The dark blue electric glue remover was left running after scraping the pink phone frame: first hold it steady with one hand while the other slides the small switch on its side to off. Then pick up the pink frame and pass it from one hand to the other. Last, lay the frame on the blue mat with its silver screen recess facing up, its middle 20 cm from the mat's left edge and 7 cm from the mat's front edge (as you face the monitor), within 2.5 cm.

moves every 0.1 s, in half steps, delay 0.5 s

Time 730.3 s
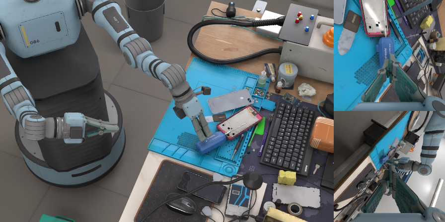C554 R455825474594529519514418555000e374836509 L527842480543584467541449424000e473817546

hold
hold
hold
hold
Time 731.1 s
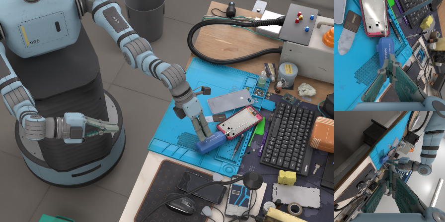C554 R455825474594529519514418555000e374836509 L527842480543584467541449424000e473817546

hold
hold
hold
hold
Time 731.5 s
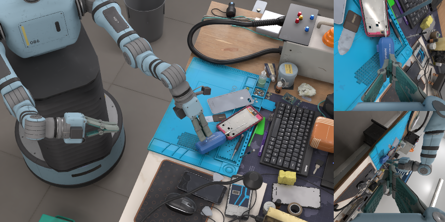C554 R455825474594529519514418555000e374836509 L527842480543584467541449424000e473817546

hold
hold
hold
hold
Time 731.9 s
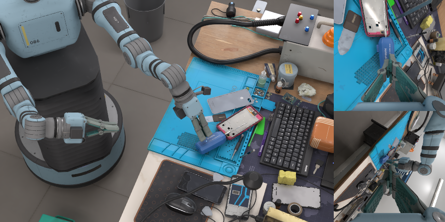C554 R455825474594529519514418555000e374836509 L527842480543584467541449424000e473817546

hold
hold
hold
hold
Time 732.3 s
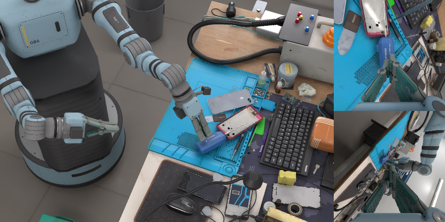C554 R455825474594529519514418555000e374836509 L527842480543584467541449424000e473817546

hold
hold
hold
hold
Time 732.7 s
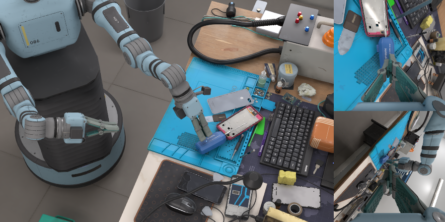C554 R455825474594529519514418555000e374836509 L527842480543584467541449424000e473817546

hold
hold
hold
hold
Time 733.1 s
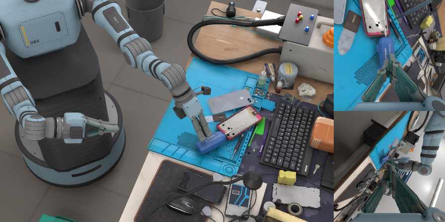C554 R455825474594529519514418555000e374836509 L527842480543584467541449424000e473817546

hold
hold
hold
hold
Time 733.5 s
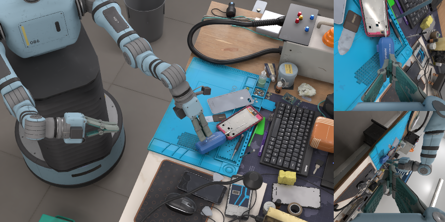C554 R455825474594529519514418555000e374836509 L527842480543584467541449424000e473817546

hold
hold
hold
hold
